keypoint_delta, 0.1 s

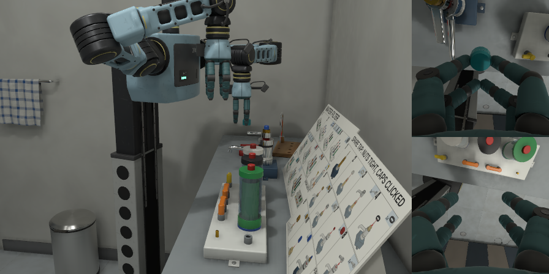R 28 115 929, -1 100 0, 6 0 -100, 56, tips 19 -36 131, 19 36 131, -19 36 131, -19 -36 131. L 122 247 1228, 1 100 1, -8 1 -100, 22, tips 18 19 130, 19 -19 131, -19 -6 127, -19 7 127. Base. Camera 464, 0 24 97, 100 0 0

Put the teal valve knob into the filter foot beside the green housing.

R500500500500500505500500496t500500500i500501500m500500500r500499500 L462536462499500513501501482t500488496i500518493m500504499r500496498 B500500500
